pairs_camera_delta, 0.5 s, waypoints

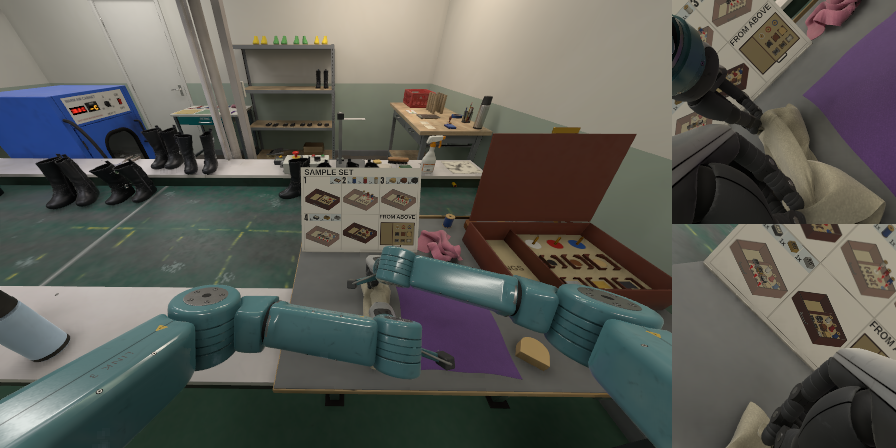R 102 175 639, 0 79 61, 0 -61 79, 0, tips 12 52 119, 21 46 122, 4 59 127. L 102 264 521, 0 80 60, 0 60 -80, 0, tips 16 -41 122, 21 -54 124, 4 -54 123. Base. Head 0 37. Camera 580, 0 -80 -60

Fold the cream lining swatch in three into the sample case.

R: position x=-12 y=+4 z=+3 rotation rx=+0.1 ry=+0.0 rz=+0.0 thumb thumb_x=+5 thumb_y=+5 thumb_z=-2 index index_x=-1 index_y=-3 index_z=-1 middle middle_x=+1 middle_y=-10 middle_z=-5 | L: position x=-12 y=+4 z=+3 thumb thumb_x=+2 thumb_y=-12 thumb_z=-5 index index_x=-1 index_y=+9 index_z=-4 middle middle_x=+0 middle_y=+1 middle_z=-1 | base forward=+0 left=+0 turn_left=+0.0 | head pan=+0.1 tilt=+0.0
